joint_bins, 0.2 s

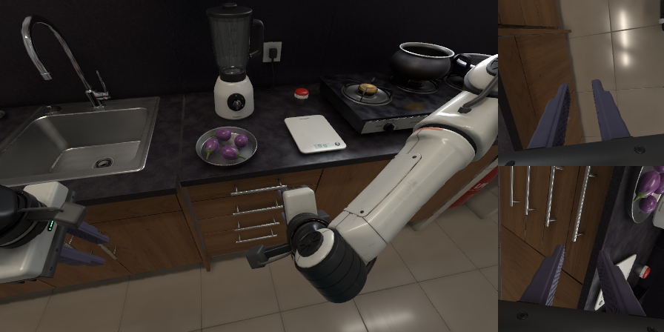R joints 98 27 -126 142 -151 97 33, 422 -150 892, 76 -11 -64, 65 6 76, 45. L joints 82 69 -84 134 77 -84 -25, 377 252 895, 20 -3 -98, -98 0 -20, 31. Torso joints 338. Base. Head -10 45. Camera 150 -14 1310, 70 -12 -71, -17 -99 0

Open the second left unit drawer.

127 128 128 128 127 128 128 89 127 128 128 128 127 128 128 61 116 128 128 128 128 128
